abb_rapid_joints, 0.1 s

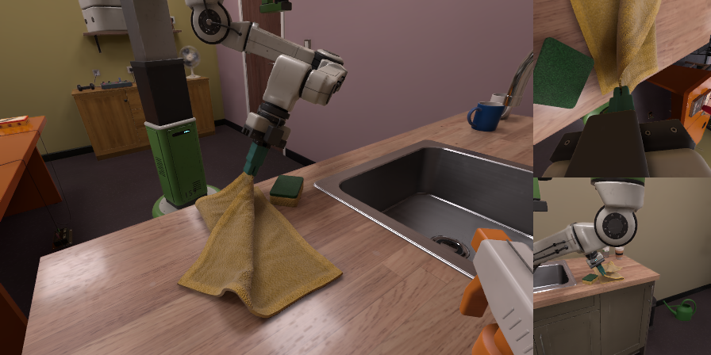R joints -45 68 97 111 -88 -71 -43, 667 -192 981, -17 -44 -88, -31 -82 48, 2. Torso joints 503. Camera 1087 -566 1251, -62 63 -46, 73 69 -5
MoveAbsJ [-45.5,68.4,97.1,110.9,-87.7,-71.4,-42.8], vmax, fine, tool0;
g_MoveTo 2.2;
Set_torso [502.7];

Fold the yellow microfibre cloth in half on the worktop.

MoveAbsJ [-49.6,64.5,99.7,107.8,-89.0,-69.1,-35.0], vmax, fine, tool0;
g_MoveTo 0.0;
Set_torso [504.0];
